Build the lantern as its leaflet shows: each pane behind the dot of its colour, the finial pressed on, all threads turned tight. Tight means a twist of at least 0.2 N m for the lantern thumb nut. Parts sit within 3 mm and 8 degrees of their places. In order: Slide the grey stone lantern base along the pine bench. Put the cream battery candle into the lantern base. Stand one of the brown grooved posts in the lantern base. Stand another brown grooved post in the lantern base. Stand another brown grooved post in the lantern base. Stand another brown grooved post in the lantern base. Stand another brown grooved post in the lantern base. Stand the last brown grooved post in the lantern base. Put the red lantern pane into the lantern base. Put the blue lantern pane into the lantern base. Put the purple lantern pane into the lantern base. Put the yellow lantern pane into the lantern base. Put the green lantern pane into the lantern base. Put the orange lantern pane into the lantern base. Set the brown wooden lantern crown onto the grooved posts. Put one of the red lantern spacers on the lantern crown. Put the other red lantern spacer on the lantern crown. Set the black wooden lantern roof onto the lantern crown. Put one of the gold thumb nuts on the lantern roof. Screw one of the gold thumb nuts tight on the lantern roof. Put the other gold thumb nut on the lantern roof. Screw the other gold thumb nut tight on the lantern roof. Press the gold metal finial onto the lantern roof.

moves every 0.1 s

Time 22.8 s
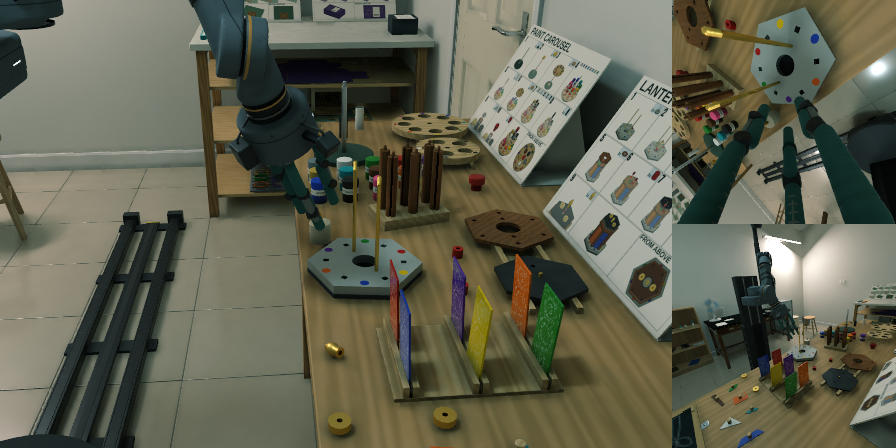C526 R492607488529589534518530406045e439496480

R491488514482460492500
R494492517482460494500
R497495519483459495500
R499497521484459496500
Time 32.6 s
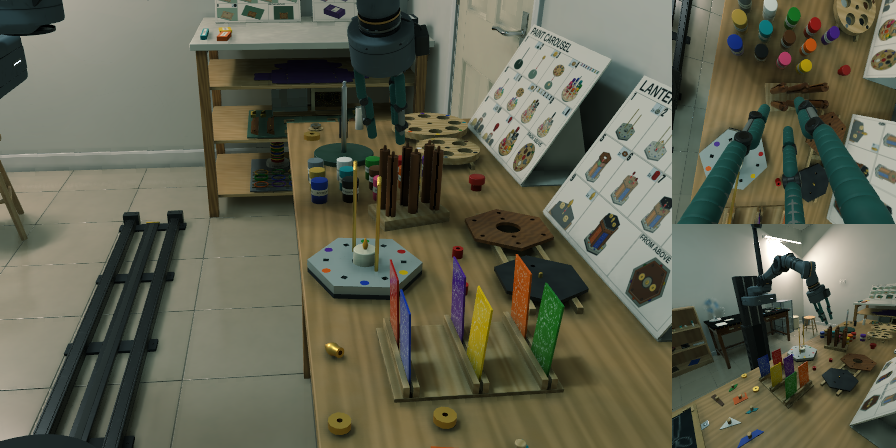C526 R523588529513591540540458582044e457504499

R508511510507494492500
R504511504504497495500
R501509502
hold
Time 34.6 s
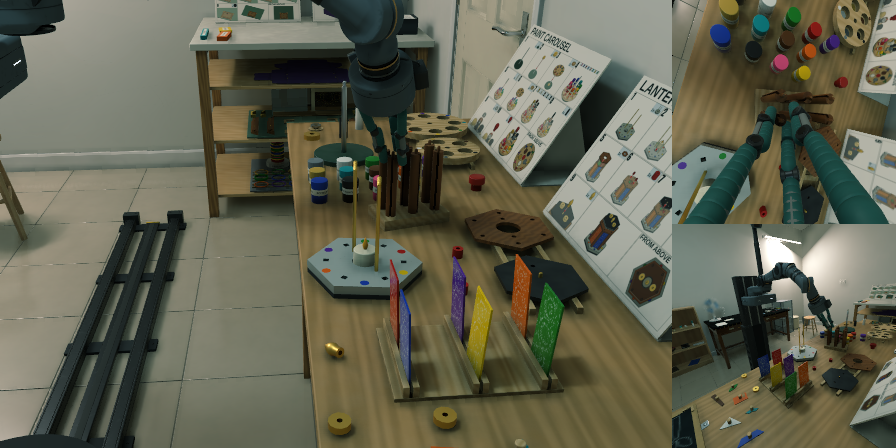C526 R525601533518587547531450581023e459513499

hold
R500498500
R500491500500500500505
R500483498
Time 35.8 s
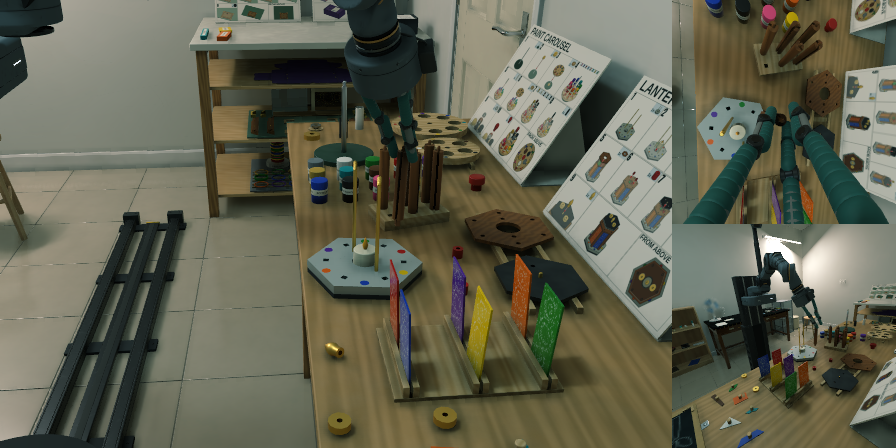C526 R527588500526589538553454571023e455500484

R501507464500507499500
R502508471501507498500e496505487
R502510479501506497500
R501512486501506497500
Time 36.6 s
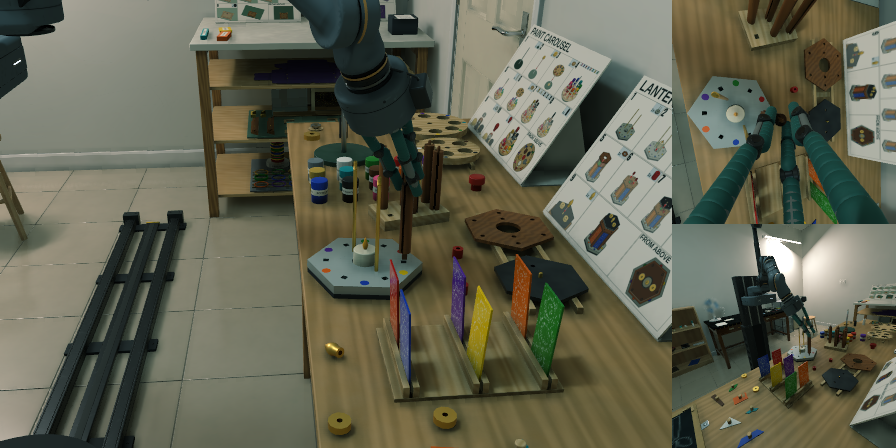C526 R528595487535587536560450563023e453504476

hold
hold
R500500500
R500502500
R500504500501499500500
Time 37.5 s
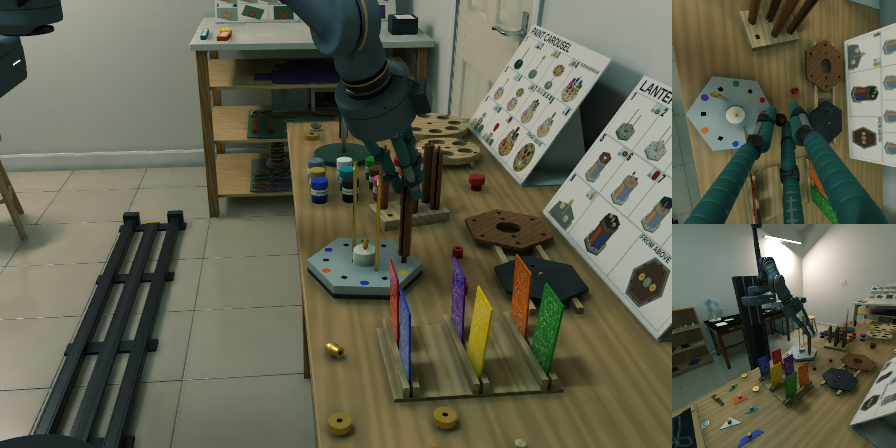C526 R528597487534586538559449563023e454506476

R500500500
hold
hold
R500500500
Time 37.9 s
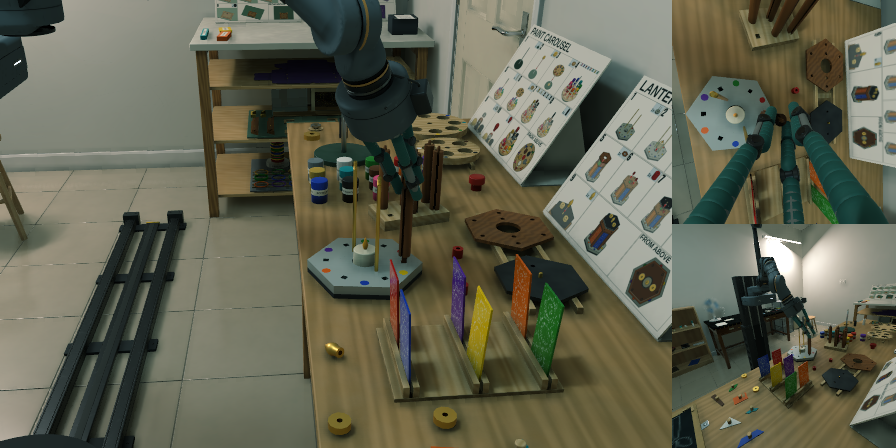C526 R528597487534586537559450563023e453506476

hold
hold
hold
hold
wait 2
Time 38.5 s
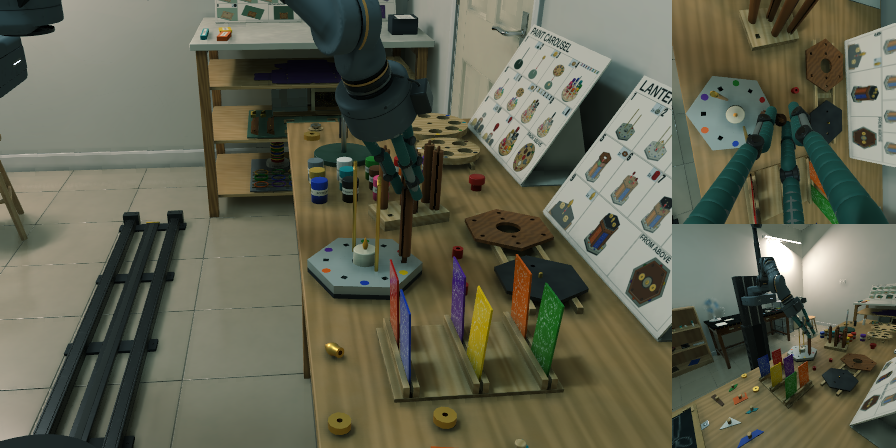C526 R528597487534586537559449563023e454506476

R500499499
R499499499500499501500
R499502500
R500504500500500500500
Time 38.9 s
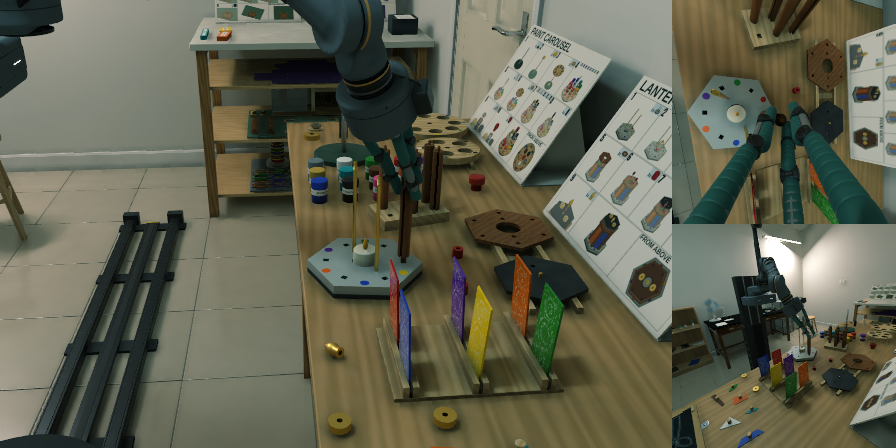C526 R528597487533587538559450563023e454506475

R500505500
R500504500
R500504500
R500504500
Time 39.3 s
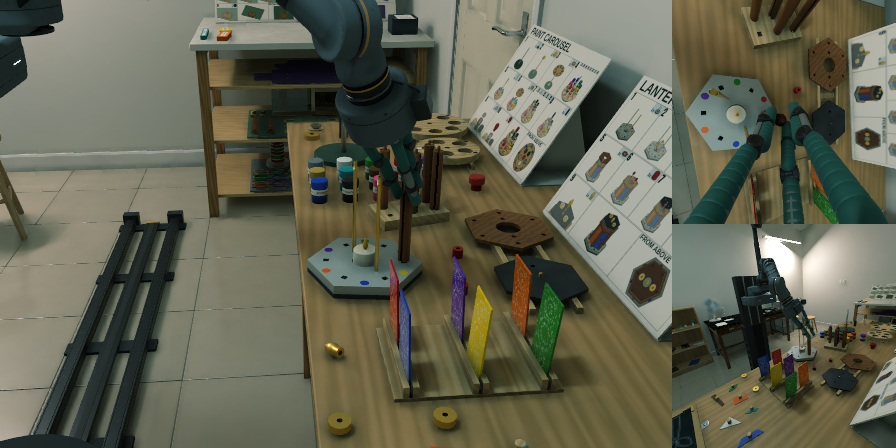C526 R528599487533587537559450563023e454507475

R501504500
R501503500
R500502500
hold
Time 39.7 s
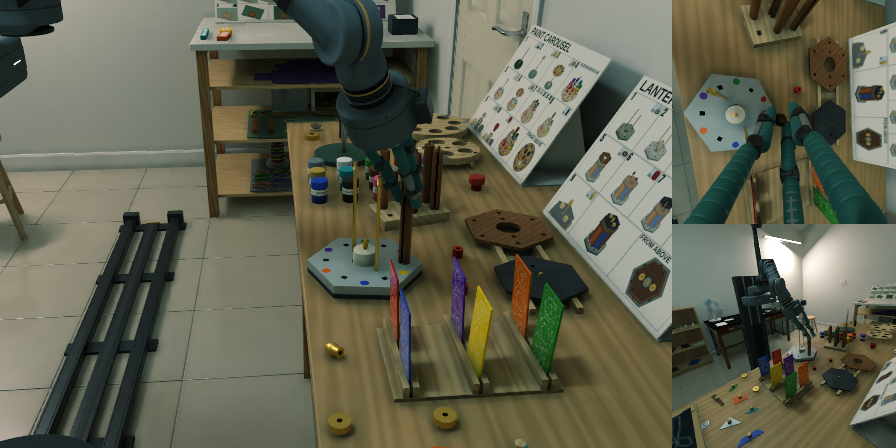C526 R528600487534586537559450563023e454508475

hold
hold
R500501500500500500510
R499501500500500500508
hold
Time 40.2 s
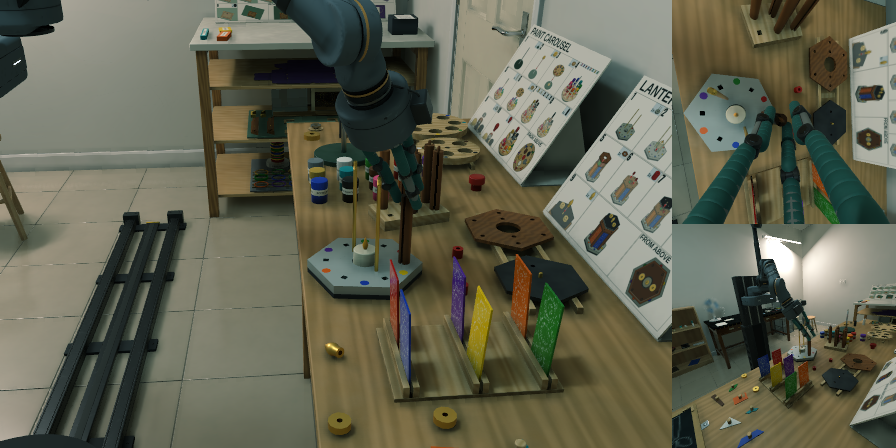C526 R528600487534586537559450563030e454508475

hold
hold
R500492499
R499482498
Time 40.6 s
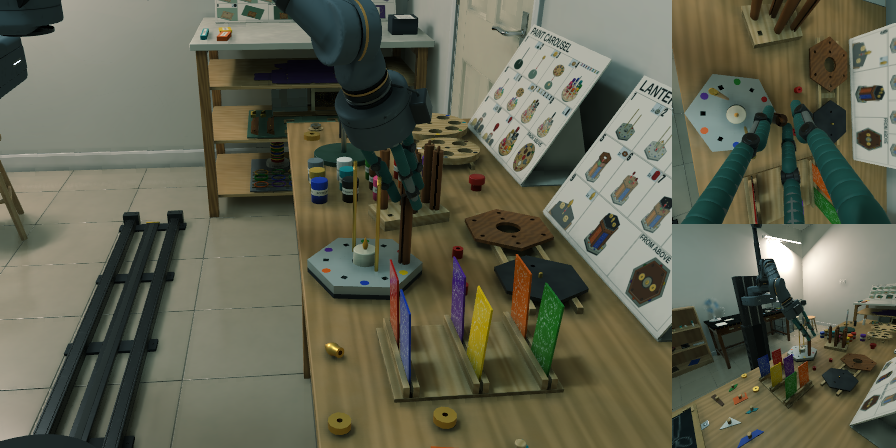C526 R528599487534586537559450563031e454507475

R497474506500499500500
R495470519501497500500
R494475535501495500500
R494483548501494501500
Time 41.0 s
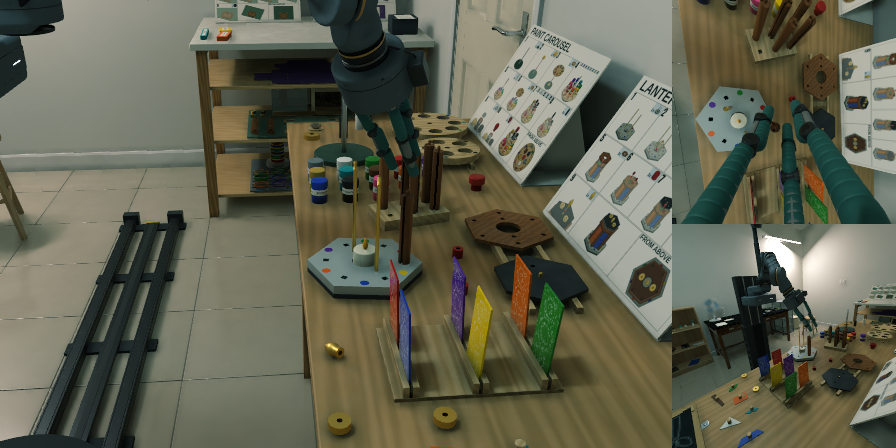C526 R526588494533586539556449565031e451498480

R495490555501493501500
R495495555501492500500
R495500555501492500500
R495502553501492500500
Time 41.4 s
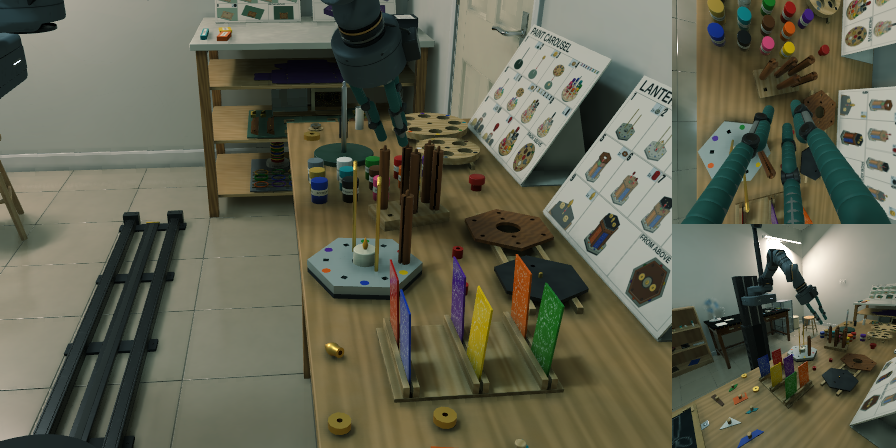C526 R524585518528586544549448570031e451495493

R496506549500493500500
R497508542499494500500
R498510532499495500500
R499512523499496499500
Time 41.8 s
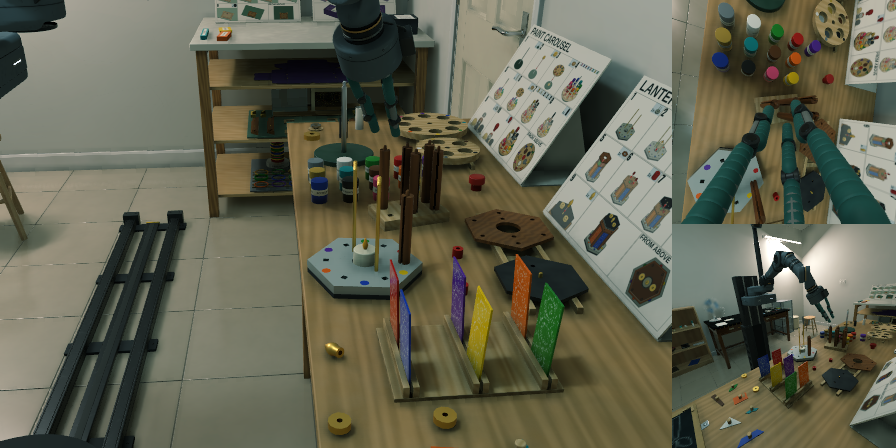C526 R522588537523586545542449575031e453497504

R500513513499498499500
R500512506499499500500
R501507501
hold
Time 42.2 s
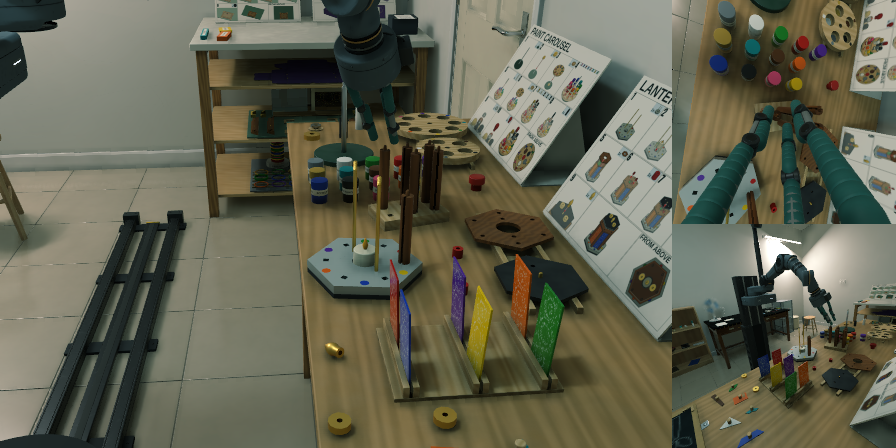C526 R522593540522587545540450577031e454500507

R500500499
hold
hold
R499499502497498498500
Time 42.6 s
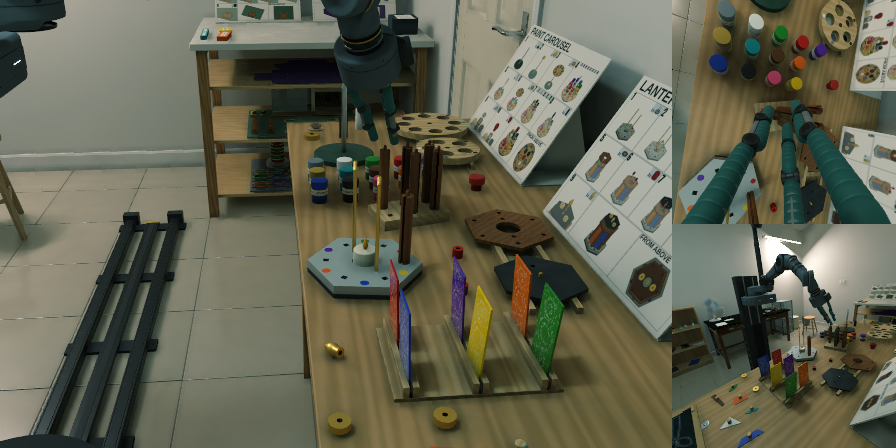C526 R522593540522587545540450577031e454500507

R497497505493496496500
R495496507487491493500
R495497507481486490500
R496499506478481490500
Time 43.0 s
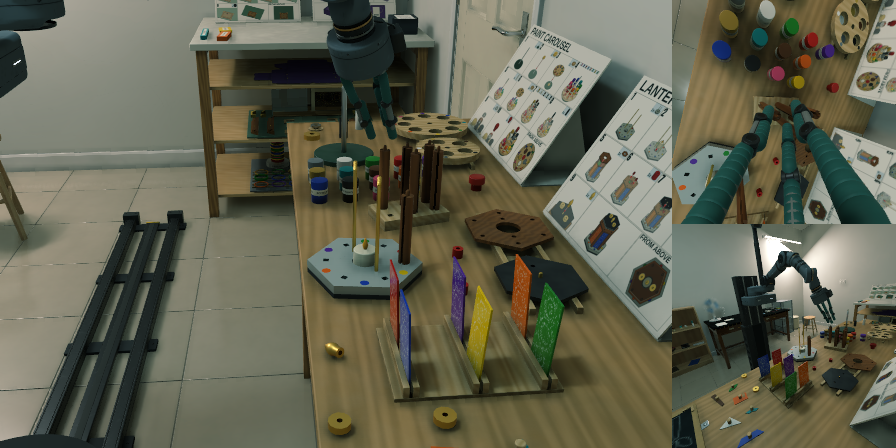C526 R520592542527591532524462589031e450495515

R497499504476479490500
R498500502475478492500
R498500502474477494500
R499500502473477495500
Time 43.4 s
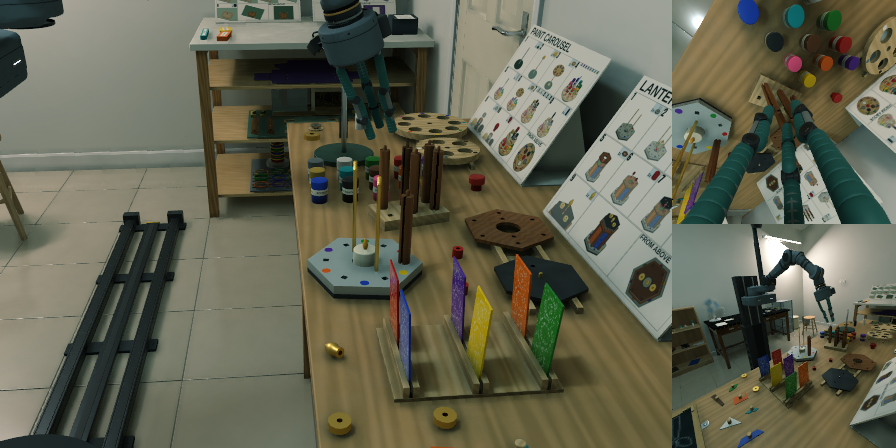C526 R519592544532594508489495599031e446492527

R499501501473477497500
R499501500473477500500
R499502499474478501500
R499502499476481502500
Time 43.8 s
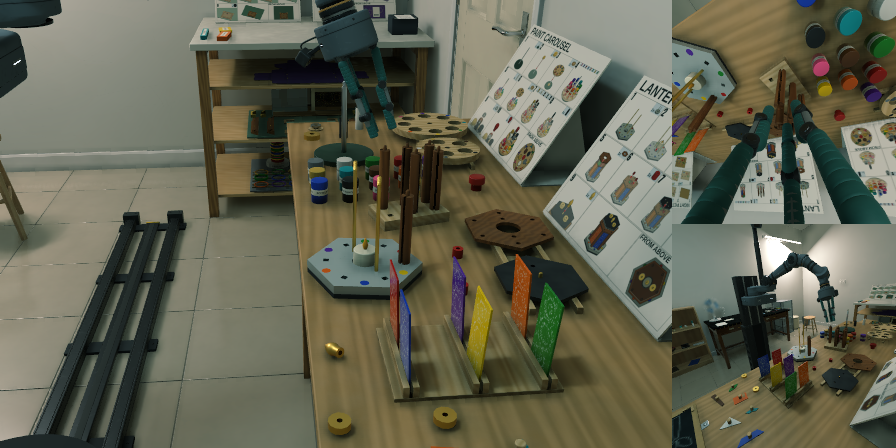C526 R519592544536592483456532584031e443496538

R499502499479484504500
R500502499483487504500
R500504498487490504500
R500506499492494503500
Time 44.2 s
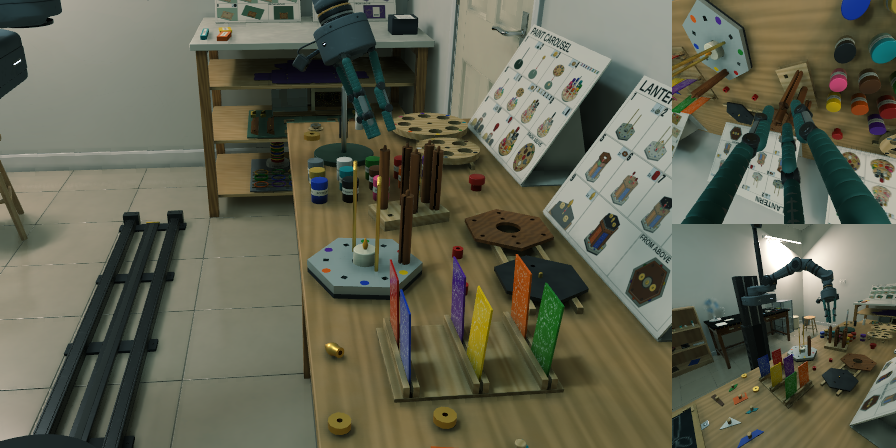C526 R518593543536587467439549562031e444503545

R500508499
R501506499499500500500
hold
R500501500
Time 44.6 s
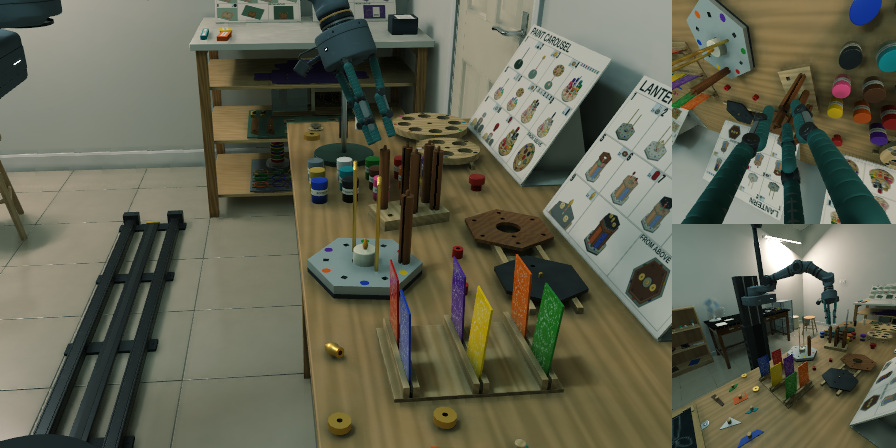C526 R519595543536587465437550559031e444506546

hold
hold
R500497499503503500500
R500494497508507499500
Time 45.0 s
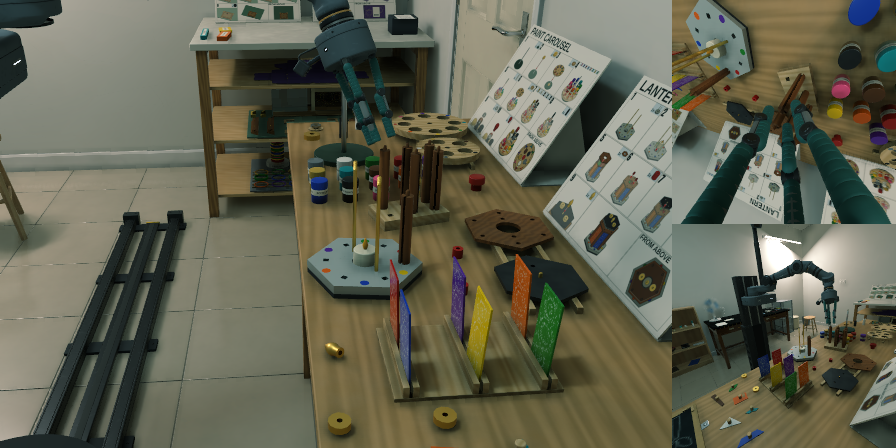C526 R519595543536587466438549561031e444505545

R501491495515514499500
R502490494520520499500
R503492495523524499500
R503495496524527500500
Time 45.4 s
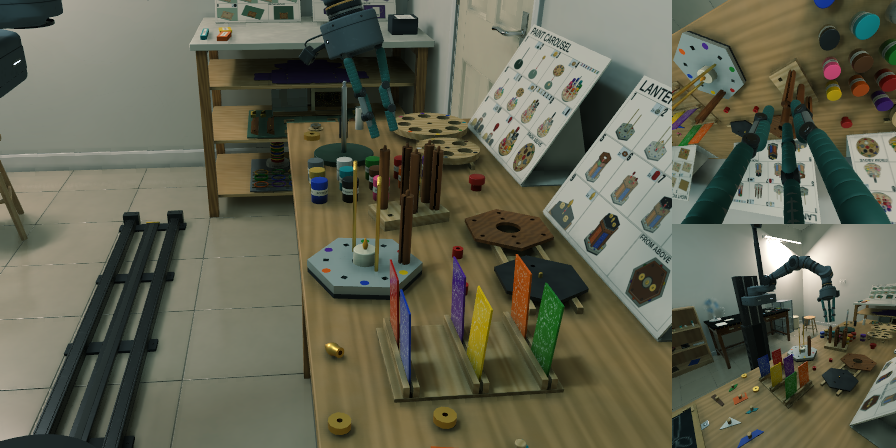C526 R519591541530594482460530587031e446499536

R504497498524528502500
R505498499524528503500
R505500499523529505500
R504501500522528507500
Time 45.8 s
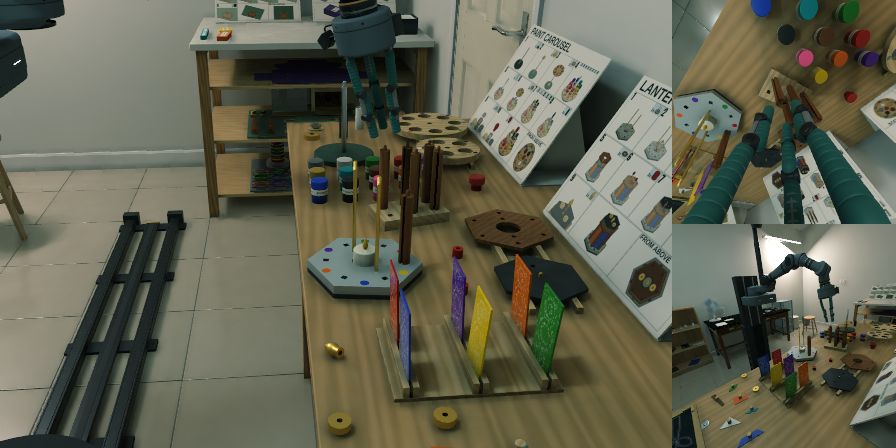C526 R521591540522597504501496600031e450500525

R503502501520525507500
R503503502517522507500
R501502502514518507500
R501502501511513506500
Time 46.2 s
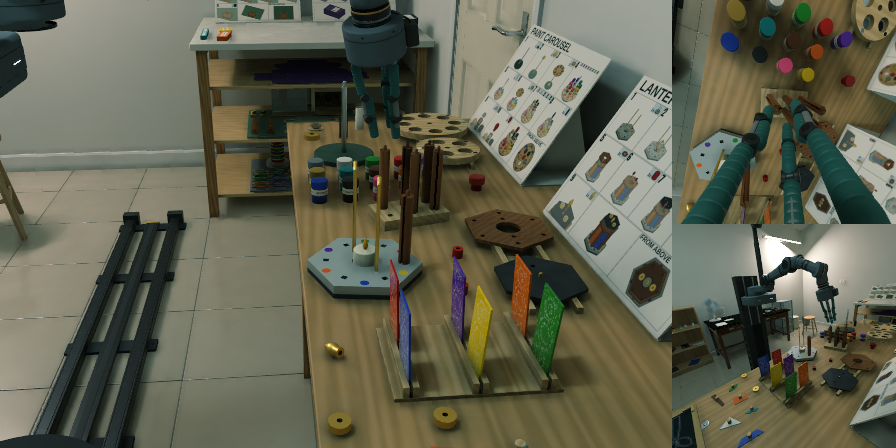C526 R522591541516596523536473589031e454505517

R501505501507508504500
R500507501
R500506501
R500502500500500500500
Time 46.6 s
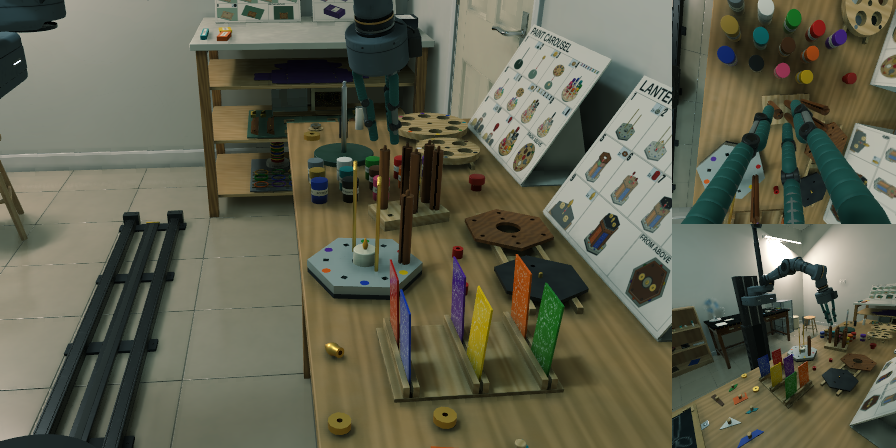C526 R522594541514595528543469585031e456508514

hold
hold
R501506500500501500500
R501512501
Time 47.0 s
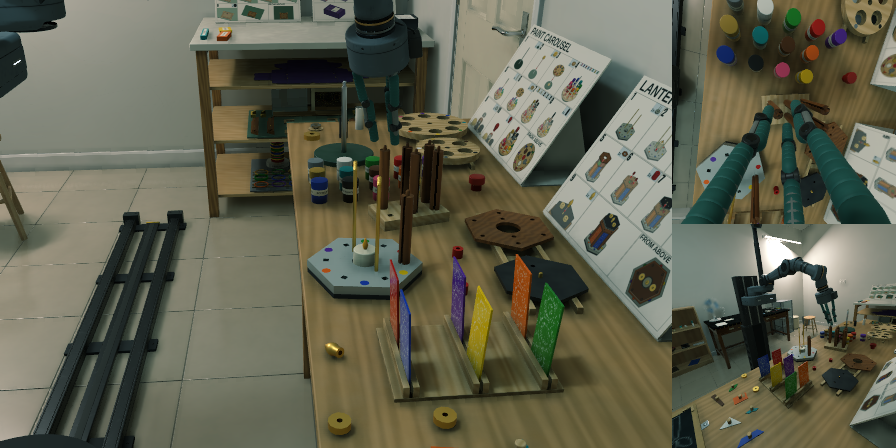C526 R522594541514595528544469584031e456508514

R501516502e501513503
R501516501e499513503
R501513501
R501508501
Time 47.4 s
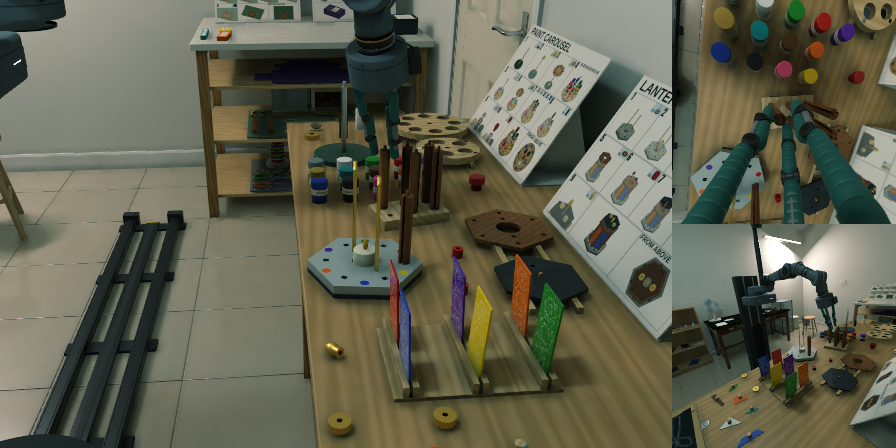C526 R523601542514595528544469584031e456514515

R500504500
hold
hold
hold
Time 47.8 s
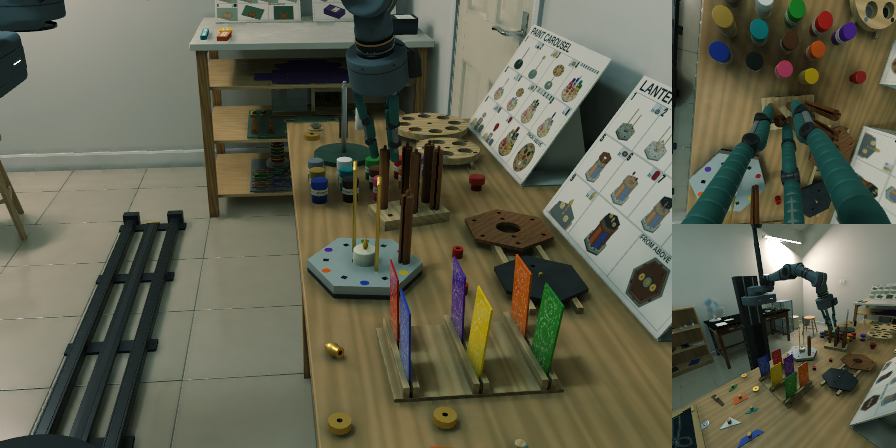C526 R523602542514595528544469584031e456515515

R501499500500500500487
hold
hold
hold
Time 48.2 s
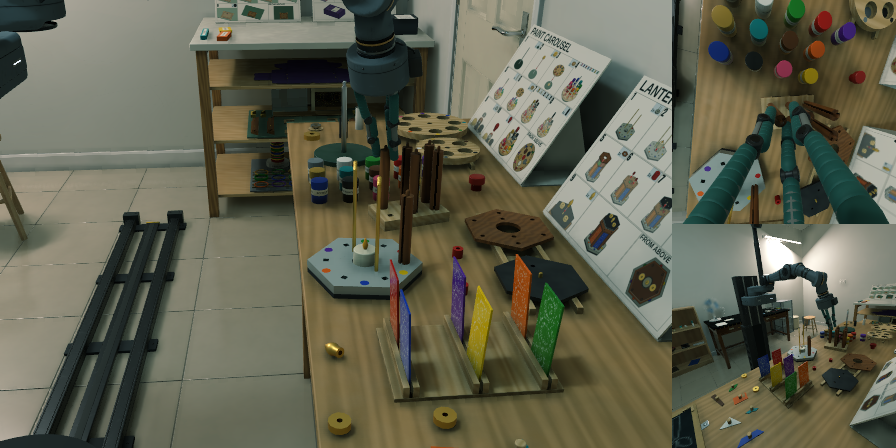C526 R523602542514595528544469584024e456515515

hold
R500498500
R500490500
R500480499500500500506
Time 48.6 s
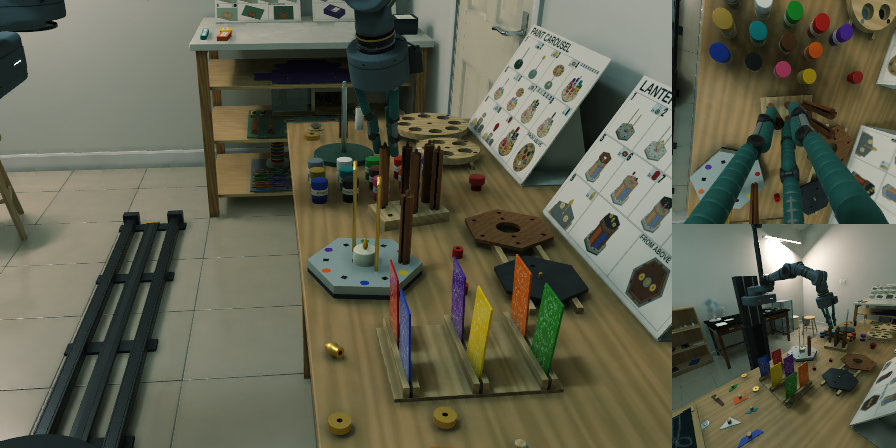C526 R523599542514595528544469584022e456513515

R500469492
R500461483499500499500
R500457474498499499500
R499457469497499499500
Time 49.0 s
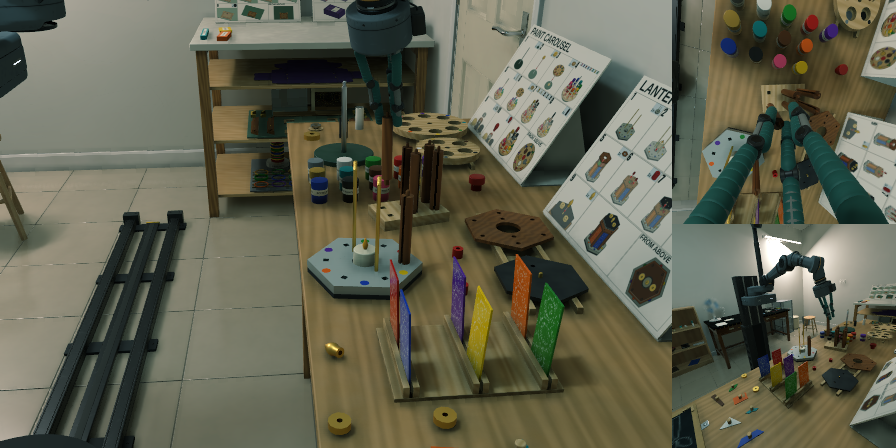C526 R523582534516595526543470585022e454502511

R499461463495499499500
R499465457494498498500
R498472453493498497500
R497479448493498497500
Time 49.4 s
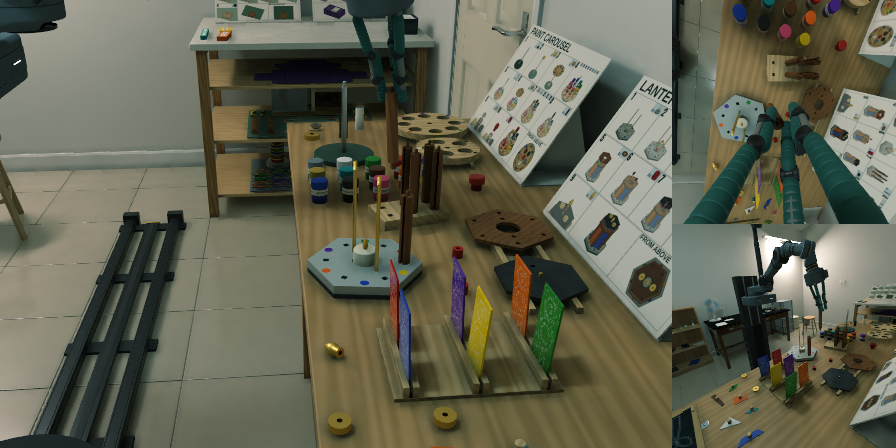C526 R523568515520596518540476588022e450491504

R496486448495497497500
R496491446497497496500
R496498445499497496500
R495504447501496496500
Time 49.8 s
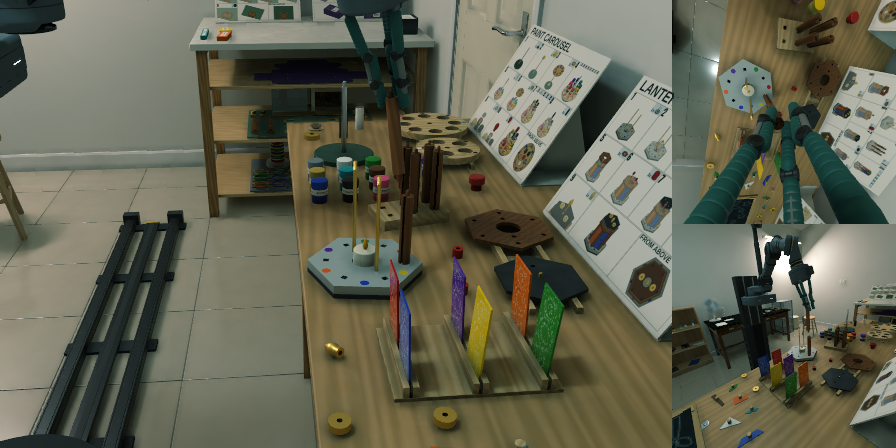C526 R521565491524596516534477591022e446485492

R495513451505496497500
R496521456507496499500
R497529467507497502500
R499535481506498504500
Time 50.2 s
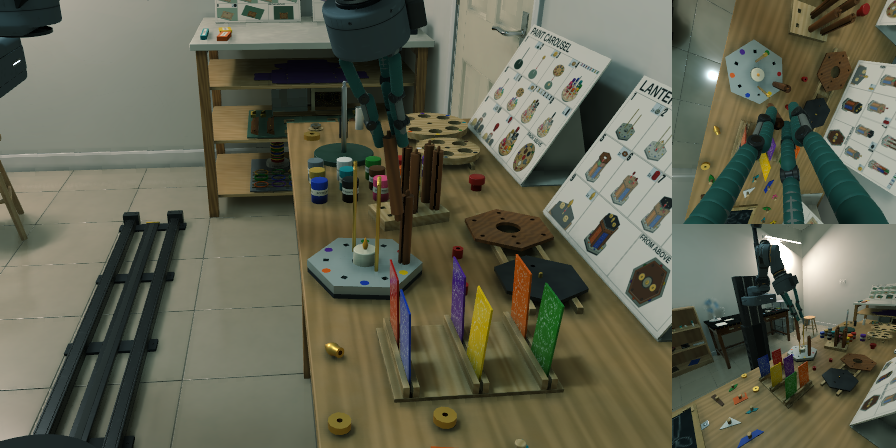C526 R520573475524594525529469590022e448490475

R500539493504499506500
R501539500503499507500
R501534503501500507500
R501528503500500505500
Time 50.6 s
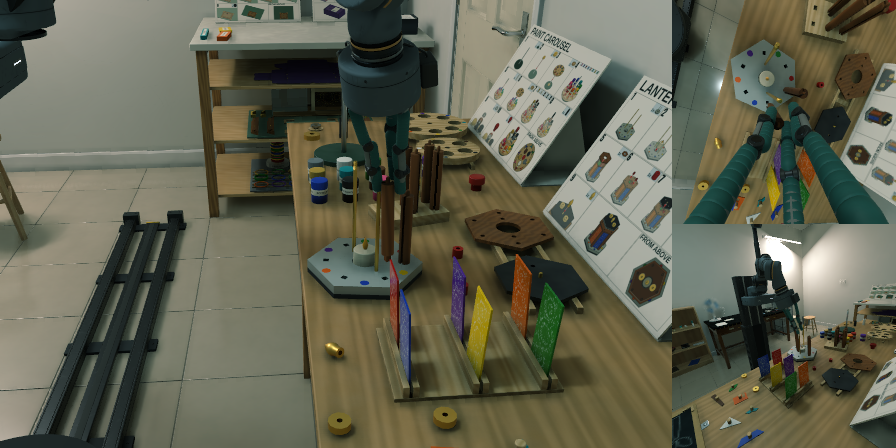C526 R520590474513595530531468589022e455507469

R501520503500500503500
R500513502
R500507500
hold
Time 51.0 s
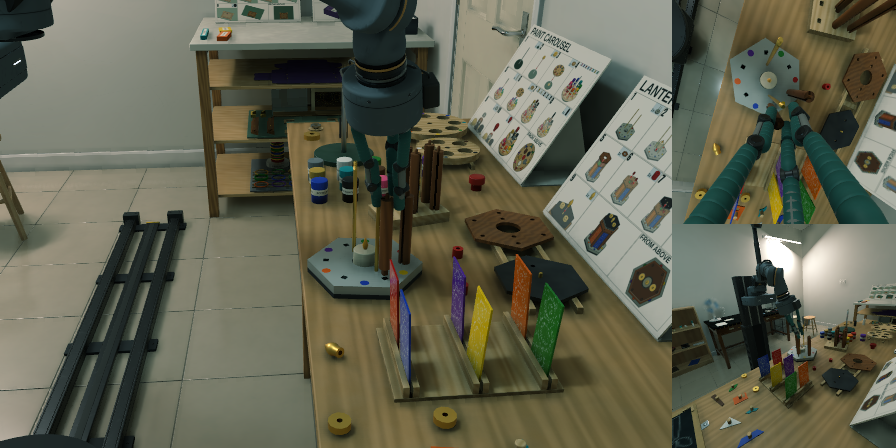C526 R520596474511595530532469589022e456514468

hold
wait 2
R500500501499499500500
R501500503497496501500
R501501504496495501500
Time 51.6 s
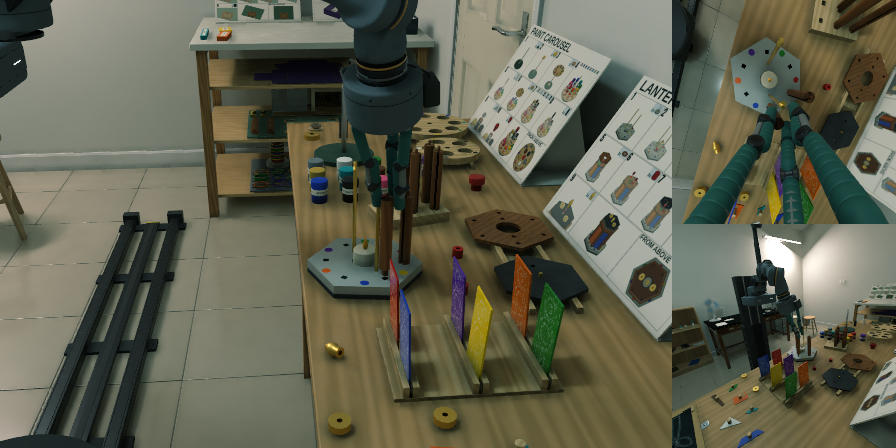C526 R520596474510595529531470590022e457515469

R501504502
R500505500
R500504499
R500504500
